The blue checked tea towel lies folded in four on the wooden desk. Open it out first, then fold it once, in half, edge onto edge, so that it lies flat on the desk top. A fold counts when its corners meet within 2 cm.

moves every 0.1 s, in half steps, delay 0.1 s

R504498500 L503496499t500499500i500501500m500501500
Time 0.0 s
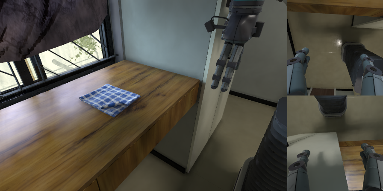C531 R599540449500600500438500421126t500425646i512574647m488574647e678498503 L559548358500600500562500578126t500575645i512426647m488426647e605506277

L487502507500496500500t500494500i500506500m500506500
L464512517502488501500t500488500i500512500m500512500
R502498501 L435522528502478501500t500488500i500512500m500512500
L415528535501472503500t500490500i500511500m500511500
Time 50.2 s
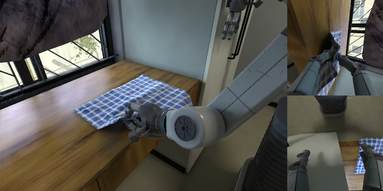C531 R600540449500600500438500421126t500425646i512574647m488574647e678498503 L489579353438546563469411534000t500508647i512497648m488496647e591482315

L453454540479480480500e506498501
L455458541482480483500e489500512
L459464537485482485500e478504520
L466476529490486490500e472508521
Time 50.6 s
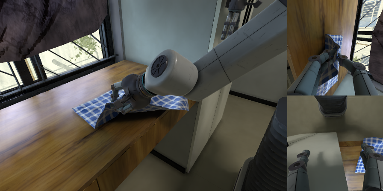C531 R599541449500600500438500421126t500425646i512574647m488574647e678498503 L479570361438563547452422540000t500508647i512497648m488496647e595480313

L471486528493488492500e467512523
L471488528494488490500e465514522
L471488528494488490500e463516526
L468498530494488490500e454522534
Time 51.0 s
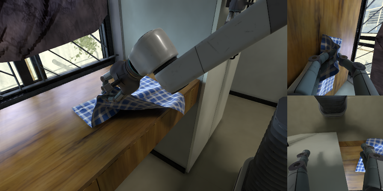C531 R599540449500600500438500421126t500425646i512574647m488574647e678497502 L471567367438570537443428540000t500508647i512497648m488496647e590481317

L462502536495486488500e448528542
L457506541493482487500e442534548
L451520544495478488500e435544556
L442538553498476492500e428558565
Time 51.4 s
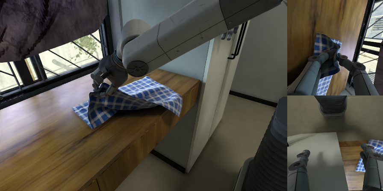C531 R599541449500600500438500421126t500425646i512574647m488574647e678498503 L462569374441576527433435536000t500508646i512497648m488496647e581486325

L444556554501476494500e426570565
L450564546503478495500e434574558
L464562533504482497500e448566545
L474560527504486500500e458560539
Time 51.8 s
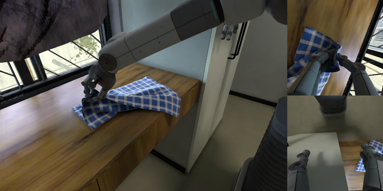C531 R599541449500600500438500421126t500425646i512574647m488574647e678498503 L450582384441579517425439524000t500508646i512497648m488496647e568498337

L483546518504490500500e469550528
L490540515503494499500e473546524
L493524510502496501500e481534517
Le490520510
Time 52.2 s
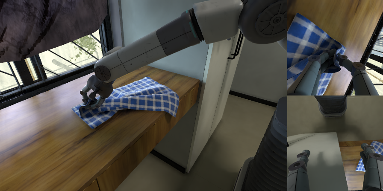C531 R599540449500600500438500421126t500425646i512574647m488574647e678497502 L446592388441579515423439518000t500508646i512497648m488496647e562507343

hold
hold
hold
hold
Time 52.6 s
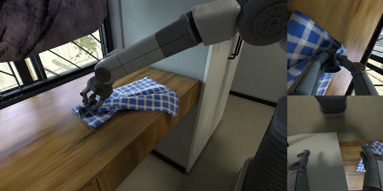C531 R599540449500600500438500421126t500425646i512574647m488574647e678497503 L446593388440579515423438517000t500508646i512497648m488496647e561508343

L493498505
L484498509e484536509
L483498511e481540510
L485498506e484536509
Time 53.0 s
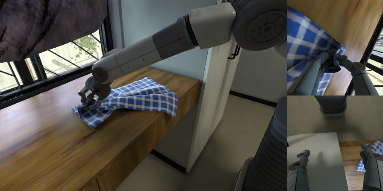C531 R599541449500600500438500421126t500425646i512574647m488574647e678497503 L443593390440579515423438517000t500508646i512497648m488496647e560511344

L494494503
hold
hold
hold
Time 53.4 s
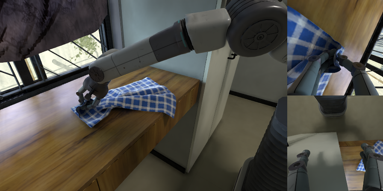C531 R599541449500600500438500421126t500425646i512574647m488574647e678498503 L441593390440579515423438517000t500508646i512497648m488496647e559514344

hold
L502494501t500492497i500507497
L502490501t500500498i500498498m500498499
L502486501t500516500i500481500m500482501e493516501
L500480500t500526499i500471499m500477499e495516497
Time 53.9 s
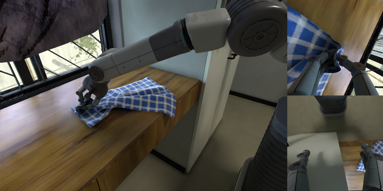C531 R599541449500600500438500421126t500425646i512574647m488574647e678498503 L441593390440579515423438517000t500508646i512496647m488495647e559514344

L501468498t500525500i500472500m500475500e495512493
L503448499m500481499e499502493
L513424498499502502500e506488481
L532416495497506501500e512480461
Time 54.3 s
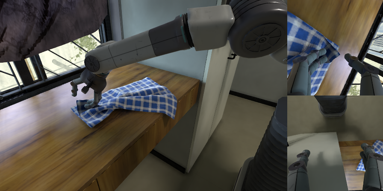C531 R599541449500600500438500421126t500425646i512574647m488574647e678498502 L441585390440578515424438517048t500534646i512468647m488470647e559513341

L564424491499514502500e527466426
L597452485501520503500
L613466484501524503500
L618468484501524503500
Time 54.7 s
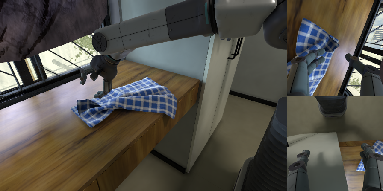C531 R599541449500600500438500421126t500425646i512574647m488574647e678498503 L455573388440577522427437526052t500535646i512466647m488466647e565505326

L617478486501524503500
L617488486501524503500
L616502483503522504500
L614514483505522503500
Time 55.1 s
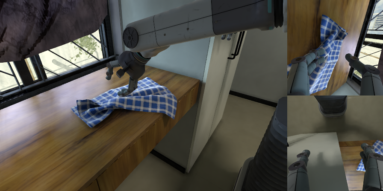C531 R599541449500600500438500421126t500425646i512574647m488574647e678498503 L479569386443575533435434537052t500535646i512466647m488466647e578498307

L618522484507522504500
L618522484507522504500
L615522485507522504500
L617524486507522504500
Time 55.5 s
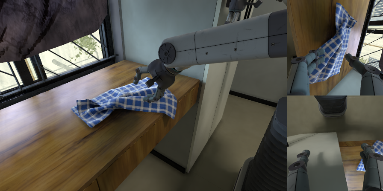C531 R599541449500600500438500421126t500425646i512574647m488574647e678498503 L503573382446571545444430543052t500535646i512466647m488466647e591501289

L614530487508522507500
L605536487507520508500
L592552491510518510500
L576562494511514513500
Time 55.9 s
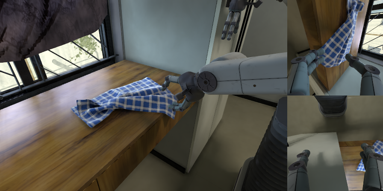C531 R599540449500600500438500421126t500425646i512574647m488574647e678498503 L526581380450565557454424546052t500535646i512466647m488466647e605506277

L563562498511512513500
L551552498509508512500
L542542498506506510500
L535532499505506507500
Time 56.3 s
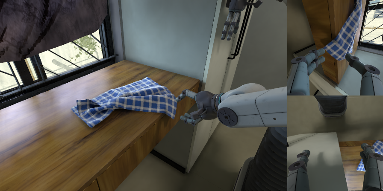C531 R599541449500600500438500421126t500425646i512574647m488574647e678498503 L538593379449555566465417543052t500535646i512466647m488466647e608505276

L518516501
hold
hold
L503496499
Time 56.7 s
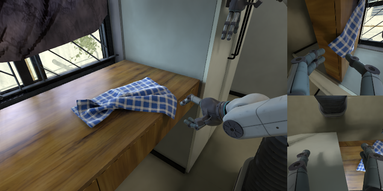C531 R599540449500600500438500421126t500425646i512574647m488574647e678498503 L541597379449553568468415542052t500535646i512466647m488466647e605501280

L504498502501500503500
L500508504510498507500
L497520505517496514500
L493528505523496520500
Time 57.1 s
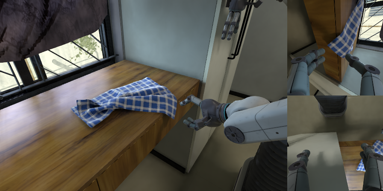C531 R599540449500600500438500421126t500425646i512574647m488574647e678498503 L541598380447548570471412538052t500535646i512466647m488466647e603502281

L492530507526494523500
L493530508526494523500
L493532508527494522500
L494532511527494522500
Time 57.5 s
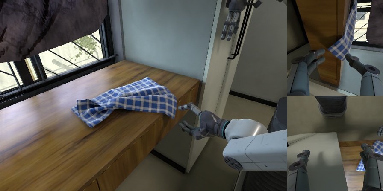C531 R599541449500600500438500421126t500425646i512574647m488574647e678498503 L538605382438526574484403520052t500535646i512466647m488466647e592516279

L493530512525494521500
L485522519524496522500
L477514526521498520500
L472504530518498517500
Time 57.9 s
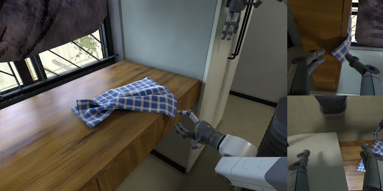C531 R599541449500600500438500421126t500425646i512574647m488574647e678498503 L535610385434502575499400502052t500535646i512466647m488466647e584537278

L474496527514500512500
L484484516508500507500
L493474508
L499470502
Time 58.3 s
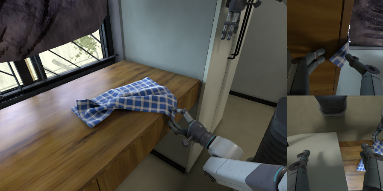C531 R599541449500600500438500421126t500425646i512574647m488574647e678498503 L530609390433491574506400493052t500535646i512466647m488466647e581550279

L502470501
L502480501
hold
hold
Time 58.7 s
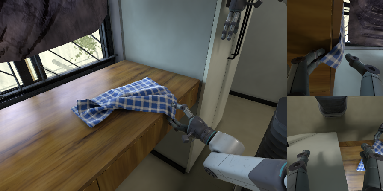C531 R599541449500600500438500421126t500425646i512574647m488574647e678498503 L530605390433491574506400494052t500535646i512466647m488466647e582546279

hold
L503492499t500497500i500503500m500503500
L501490498t500495500i500506500m500505500
L503490499t500495500
Lt500495500i500506500m500505500
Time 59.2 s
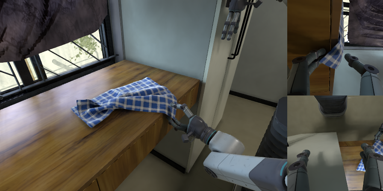C531 R599541449500600500438500421126t500425646i512574647m488574647e678498503 L530604390433491574506400494046t500532646i512469647m488469647e582545279

L503494499498500499500t500494500i500506500m500505500
L503494499496500498500t500494500i500506500m500505500
L503494499496500498500t500494500i500506500m500505500
L503496499497500496500t500494500i500506500m500505500
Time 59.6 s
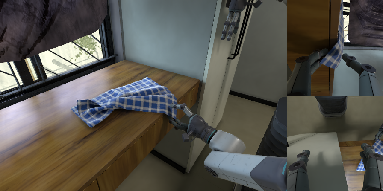C531 R599541449500600500438500421126t500425646i512574647m488574647e678498503 L530604390433493574505400495034t500526646i512476647m488474647e583544278

L503496499497500496500t500494500i500506500m500505500
L504494500496500498500t500494500i500506500m500505500
L504494500496500498500t500494500i500506500m500505500
L504496500496500495500t500494500i500506500m500505500
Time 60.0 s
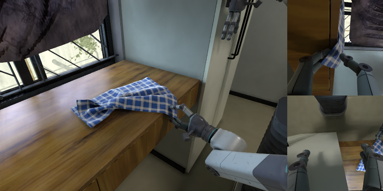C531 R599541449500600500438500421126t500425646i512574647m488574647e678498503 L530604389433496574503400497021t500519646i512482647m488479647e583542278

L503498499t500494500i500506500m500505500
L503498499496500498500t500494500i500506500m500505500
L505500498496500498500t500494500i500506500m500505500
L505500498495500497500t500494500i500506500m500505500
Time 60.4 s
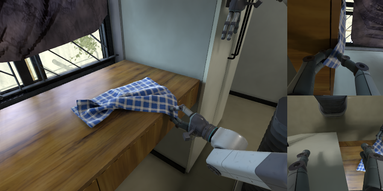C531 R599541449500600500438500421126t500425646i512574647m488574647e678498503 L530604389433500574500400500008t500512646i512489647m488485647e583540278

L503500499496500495500t500494500i500506500m500505500
L502498501t500494500i500506500m500505500
L503500499496500498500t500494500i500507499m500505500
L504500500495500497500m500505500
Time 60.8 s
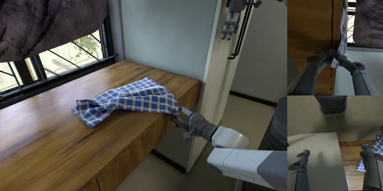C531 R599541449500600500438500421126t500425646i512574647m488574647e678498503 L531605389433503574498400502000t500506646i512494648m488490647e584539278

L504500500m500505500
L503500499497500496500t500497498i500504498m500506499
Lm500507499
L502494501498500499500t500495498i500506498m500503499
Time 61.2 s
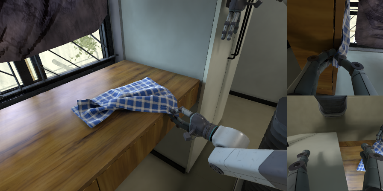C531 R599541449500600500438500421126t500425646i512574647m488574647e678498503 L531606389433507574495400505000t500506647i512494648m488494647e584538278

L503478499490500493500t500491497i500508497m500504498
L503460499483500486500t500490496m500505497
L503444504477500480500i500509496
L500438512475500479500
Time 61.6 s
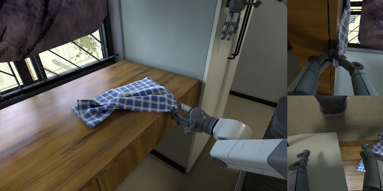C531 R599541449500600500438500421126t500425646i512574647m488574647e678498503 L531601389434518573488402513000t500505647i512494648m488494647e586530277

L494436519475500479500
L491440525476502482500
L497460519483502489500t500491496
hold
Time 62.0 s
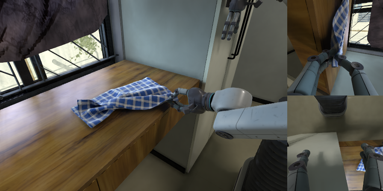C531 R599541449500600500438500421126t500425646i512574647m488574647e678498503 L529589393438539568475408531000t500505647i512494648m488494647e593514279

hold
hold
hold
hold
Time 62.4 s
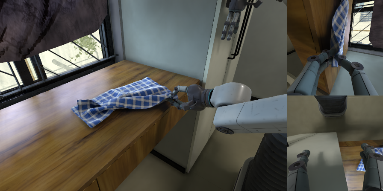C531 R599541449500600500438500421126t500425646i512574647m488574647e678498503 L529589393439540568475409532000t500505647i512494648m488494647e593511281

L494476515493504496500
L485454531486510492500
L478436545479514489500
L474432556477516488500
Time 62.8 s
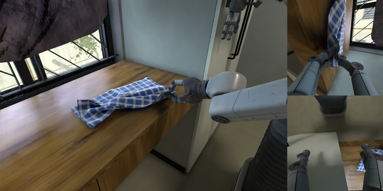C531 R599540449500600500438500421126t500425646i512574647m488574647e678498503 L527583397444547568473412539000t500505647i512494648m488494647e593507283

L470434568475518487500
L467444573476520489500
L463456580476522489500
L463472585477524492500
